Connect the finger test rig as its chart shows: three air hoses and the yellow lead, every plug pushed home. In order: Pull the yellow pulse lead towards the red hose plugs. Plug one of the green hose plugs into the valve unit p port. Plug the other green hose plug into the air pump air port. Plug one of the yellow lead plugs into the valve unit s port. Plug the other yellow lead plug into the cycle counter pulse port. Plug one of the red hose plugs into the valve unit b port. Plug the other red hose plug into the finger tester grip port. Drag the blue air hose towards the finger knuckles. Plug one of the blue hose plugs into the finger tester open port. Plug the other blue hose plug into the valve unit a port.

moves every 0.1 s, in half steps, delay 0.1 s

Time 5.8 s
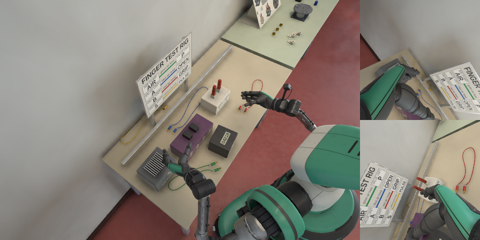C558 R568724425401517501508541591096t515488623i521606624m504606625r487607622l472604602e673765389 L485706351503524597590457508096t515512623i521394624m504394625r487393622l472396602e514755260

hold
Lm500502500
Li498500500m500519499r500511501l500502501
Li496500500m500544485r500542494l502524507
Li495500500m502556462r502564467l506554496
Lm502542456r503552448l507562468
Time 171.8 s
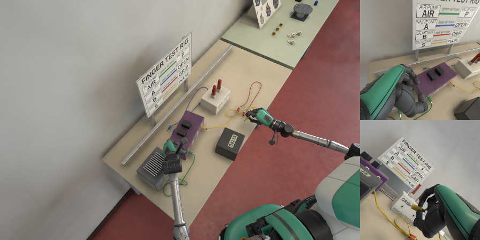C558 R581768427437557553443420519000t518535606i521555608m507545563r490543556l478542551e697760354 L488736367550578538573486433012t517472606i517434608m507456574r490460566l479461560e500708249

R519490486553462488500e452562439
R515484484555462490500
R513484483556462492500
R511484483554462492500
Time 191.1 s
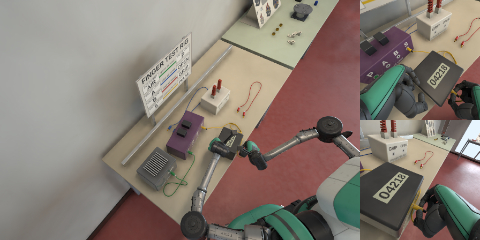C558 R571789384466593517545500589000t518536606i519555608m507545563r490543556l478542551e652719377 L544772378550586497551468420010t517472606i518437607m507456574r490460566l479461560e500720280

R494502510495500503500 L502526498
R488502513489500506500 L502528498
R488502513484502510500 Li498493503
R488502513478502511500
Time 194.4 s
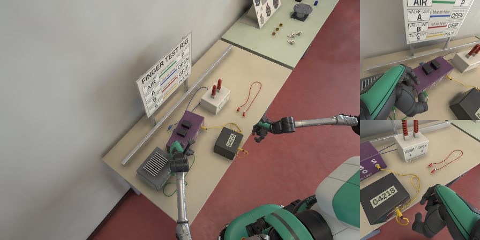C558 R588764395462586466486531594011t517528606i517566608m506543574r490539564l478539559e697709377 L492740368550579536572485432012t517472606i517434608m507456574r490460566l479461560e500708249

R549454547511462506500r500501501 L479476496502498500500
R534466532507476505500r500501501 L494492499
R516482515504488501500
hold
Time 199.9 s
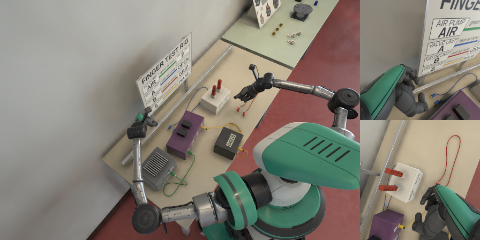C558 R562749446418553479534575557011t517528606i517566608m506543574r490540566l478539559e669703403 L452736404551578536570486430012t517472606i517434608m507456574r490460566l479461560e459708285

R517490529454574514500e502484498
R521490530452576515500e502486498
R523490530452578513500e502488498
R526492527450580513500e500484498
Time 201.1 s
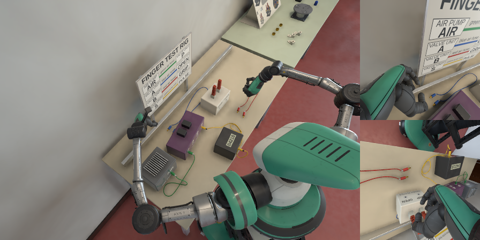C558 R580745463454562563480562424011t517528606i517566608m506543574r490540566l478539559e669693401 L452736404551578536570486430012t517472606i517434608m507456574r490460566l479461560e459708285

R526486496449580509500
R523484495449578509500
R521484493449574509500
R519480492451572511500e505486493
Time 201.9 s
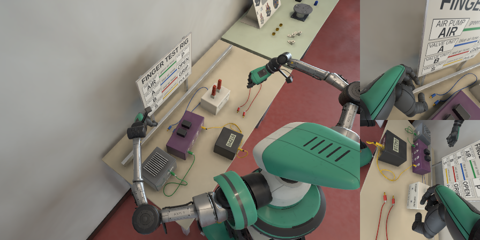C558 R590738459501597524405508470011t517528606i517566608m506543574r490540566l478539559e670686399 L452736404551578536570486430012t517472606i517434608m507456574r490460566l479461560e459708285

R505476493461554509500
R503476493465548508500
R501476496467544507500e501486494
R502476498469540507500
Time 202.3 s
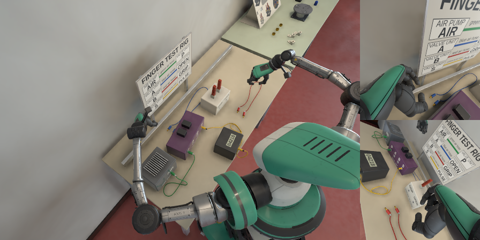C558 R591733457499600497400500505011t517528606i517566608m506543574r490540566l478539559e671684398 L452736404551578536570486430012t517472606i517434608m507456574r490460566l479461560e459708285

R500478498473536506500
R500482498477530505500
R500484500480524504500
R502486500484520503500
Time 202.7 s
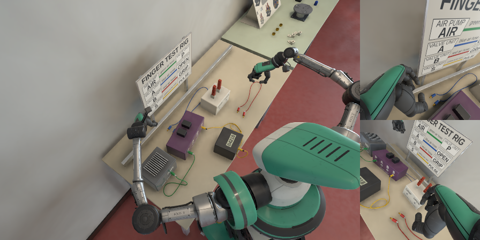C558 R590729456493598481404499528011t517528606i517566608m506543574r490540566l478539559e671683397 L452736404551578536570486430012t517472606i517434608m507456574r490460566l479461560e459708285

R500488500486516503500
R500492500490510502500
R500496500496506501500
hold
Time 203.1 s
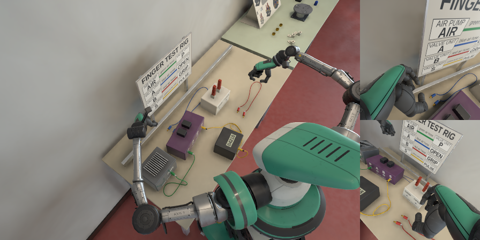C558 R590727456490596474407500536011t517528606i517566608m506543574r490540566l478539559e671683397 L452736404551578536570486430012t517472606i517434608m507456574r490460566l479461560e459708285

R500500498500500500500
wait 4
R500498500
hold
R500498500
hold
hold
R500516500
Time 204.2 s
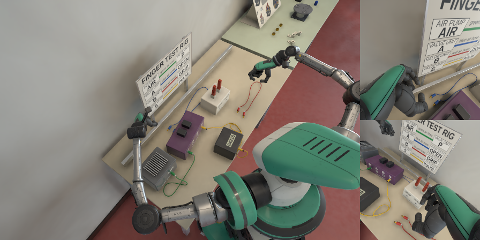C558 R590727456490596474407500536011t517528606i517566608m506543574r490540566l478539559e671683397 L452736404551578536570486430012t517472606i517434608m507456574r490460566l479461560e459708285

R500536500
R500564500
R500584502
R500606502498500502500
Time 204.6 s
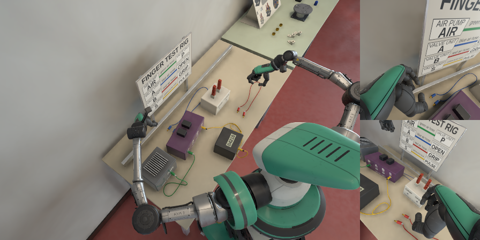C558 R590739456490596474407500536011t517528606i517566608m506543574r490540566l478539559e672687398 L452736404551578536570486430012t517472606i517434608m507456574r490460566l479461560e459708285

R500618500
R502624500e495538513
R500622500
R500610502502500500500
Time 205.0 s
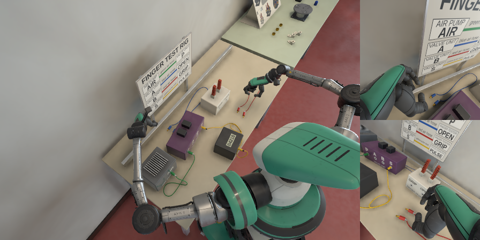C558 R590761456489596473407500536011t517528606i517566608m506543574r490540566l478539559e671693400 L452736404551578536570486430012t517472606i517434608m507456574r490460566l479461560e459708285

R500596500
R500572500502502500500
R500548500
R500522500
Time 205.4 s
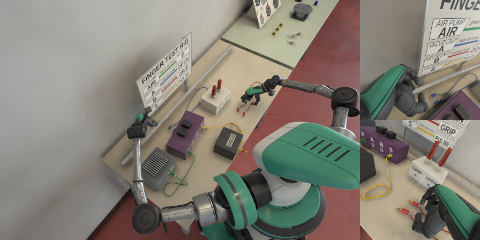C558 R590779456489596474407500537011t517528606i517566608m506543574r490540566l478539559e669701403 L452736404551578536570486430012t517472606i517434608m507456574r490460566l479461560e459708285

hold
R500500500
hold
R500502498
R496514491500498498500
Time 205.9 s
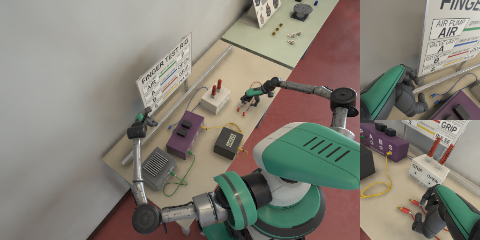C558 R590781456489596474407499537011t517528606i517566608m506543574r490540566l478539559e668702403 L452736404551578536570486430012t517472606i517434608m507456574r490460566l479461560e459708285

R492530481500496498500
R486546474500492498500
R486556474502488500500
R490552482502490500500
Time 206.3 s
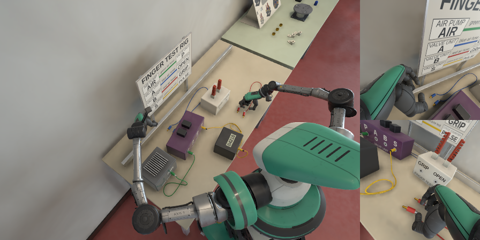C558 R588788452491596474406501533011t517528606i517566608m506543574r490540566l478539559e667704404 L452736404551578536570486430012t517472606i517434608m507456574r490460566l479461560e459708285

R496542491
R497522497
hold
hold
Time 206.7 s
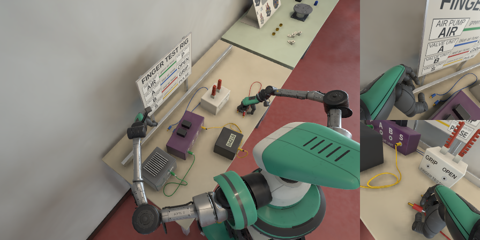C558 R587796450492596474405500530011t517528606i517566608m506543574r490540566l478539559e665708405 L452736404551578536570486430012t517472606i517434608m507456574r490460566l479461560e459708285

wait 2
R500504502
R500508502
R500512500498500500500
R500512500
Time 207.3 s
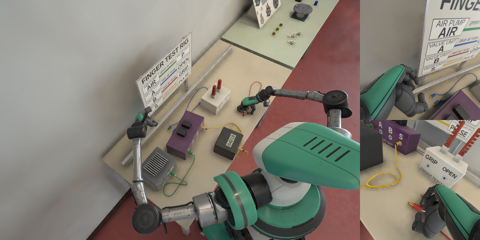C558 R587797450492596474405500530011t517528606i517566608m506543574r490540566l478539559e664709405 L452736404551578536570486430012t517472606i517434608m507456574r490460566l479461560e459708285

R500512500
R500512500
hold
hold
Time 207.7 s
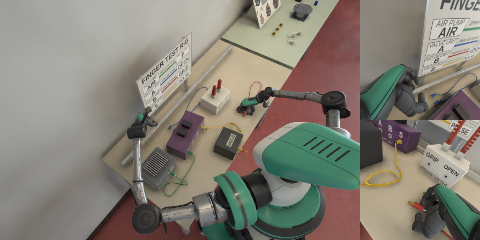C558 R587799450492596473405500530011t518528606i518566608m506543574r490540566l478539559e664711405 L452736403551578536570486430012t517472606i517434608m507456574r490460566l479461560e459708285

R500500500
hold
Rt500500501
hold
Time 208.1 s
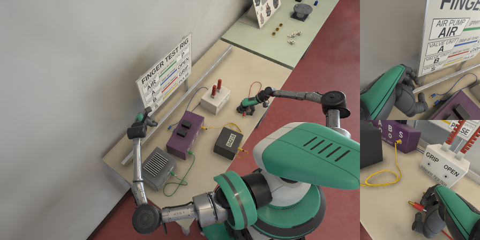C558 R587799450492596473405501530011t518528606i518566608m506543574r490540566l478539559e664710405 L452736404551578536570486430012t517472606i517434608m507456574r490460566l479461560e459708285

hold
hold
Rt500505500i501495500
hold
Ri501495500
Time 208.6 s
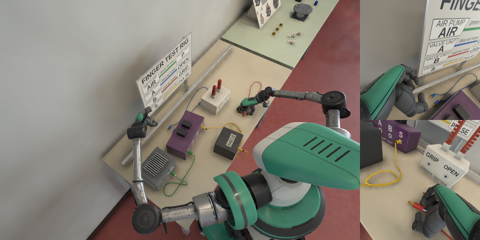C558 R587799450492596473405501530006t518532606i518563608m506543574r490540566l478539559e664710405 L452736404551578536570486430012t517472606i517434608m507456574r490460566l479461560e459708285

Ri500495500
Ri500495500
Ri500499499
Rt500500499i500498498
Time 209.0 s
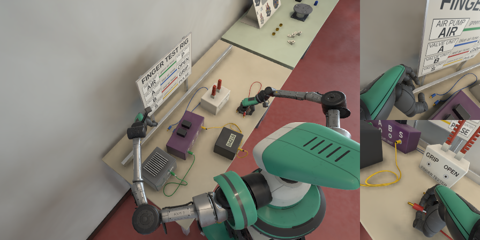C558 R587799450492596473405500530003t518533607i518559608m506543574r490540566l478539559e664710405 L452736403551578536570486430012t517472606i517434608m507456574r490460566l479461560e459708285

R502502500t501503497i501495496m500500497r500500497l501500498
Rt500506496i501492496
Ri501493497m500500497l501500497
R500500500t500504499i501495499m500500497r500500497
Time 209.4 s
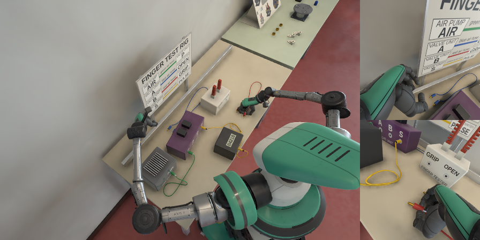C558 R587799450492596473405501530001t518534605i518558607m506543571r490540563l479539557e664711405 L452736404551578536570486430012t517472606i517434608m507456574r490460566l479461560e459708285

R500502500t500501500i500497500m500500497l500500498
Rm500500497r500500497l500500498
Rt500503499i500496499m500500497r500500497l500500498
Ri501495498m500500497l500501498
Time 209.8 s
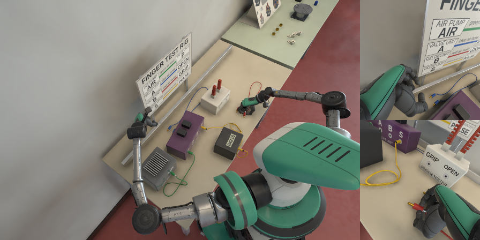C558 R587799450492596473405500530002t518534606i518558608m506543568r491540560l479539554e664711405 L452736403551578536570486430012t517472606i517434608m507456574r490460566l479461560e459708285

Rt500504498m500500497r500501498l500501498
Rt500505497i501494497m500500497r499501498l500501498
Rt500506497i501493497m500501498
Rm500501498r499501498l500501499
Rt501507496i502492496m500501499l500501499 L500498500
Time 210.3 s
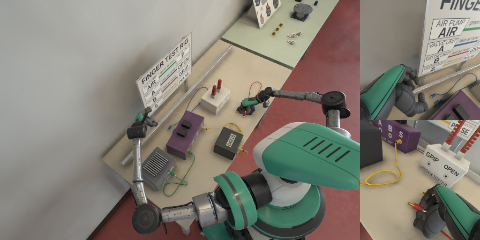C558 R587799450492596473405500530002t518534605i518558607m506544564r490541557l478541552e664711405 L452736403551578536570486430012t517472606i517434608m507456574r490460566l479461560e459708285

R500494500t501511495i502489494r500502499 L500490490502498498500
R500482498i502488494 L499480476501496496500
R500462498500498502500 L497466460502496498500
R502446498t501507497i502492497m500501499r500501499 L497456447
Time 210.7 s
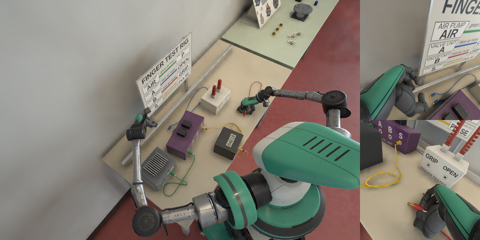C558 R587795450492596473404500529001t518534605i518557608m506545563r490543556l478542551e665709405 L452732399552577538572485432012t517472606i517434608m507456574r490460566l479461560e460706281

R502422500t501505498i501494498 L498458451500502502500
R500404498498500502500 L498468464499504504500
R500390500i501493496 L498482482
R500384498t501507496i502492495 L499494494
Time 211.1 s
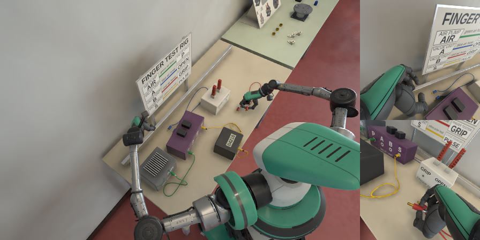C558 R587780450491596473404499529002t518534606i518558609m506546562r490543556l478542551e668703403 L451726392551578537571487431012t517472606i517434608m507456574r490460566l479461560e462704275

R500380498t501509496i502490495m500500501
R500382498500500498500t501510495i502489494
R500392500t501511494i502488493
R500406498t501512494i502487492
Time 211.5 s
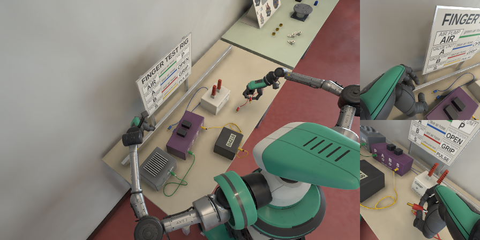C558 R587753450491596474404499530002t518534606i521557608m506546563r490543556l478542551e672692399 L451726392551578537571486431012t517472606i517434608m507456574r490460566l479461560e462704275

R500428498t501511495i499489493e498470492
R500450500500500498500t502507497i496493496m500500499 L500500500
R500474500t502505498i500494497
Ri501494497
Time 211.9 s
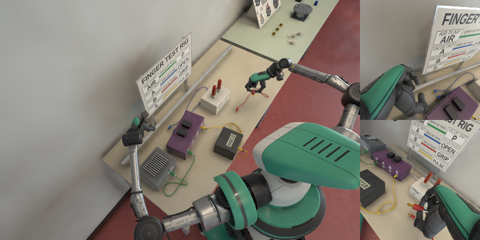C558 R587742450492596474405500530002t517534606i518557608m506546562r490543556l478542551e672687398 L451726392551578537571486431012t517472606i517434608m507456574r490460566l479461560e462704275

hold
hold
hold
B500499505
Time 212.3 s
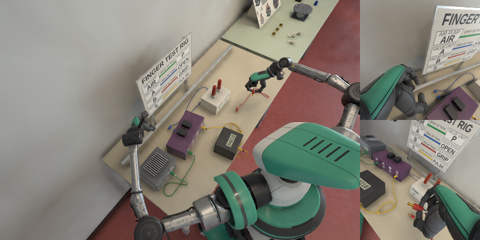C558 R587742450492596473405500530002t518534606i518557608m506546562r490543556l478542551e672687398 L451726392551578537571486431012t517472606i517434608m507456574r490460566l479461560e462704275

B501496517
B502493532
B503490545
B504487556
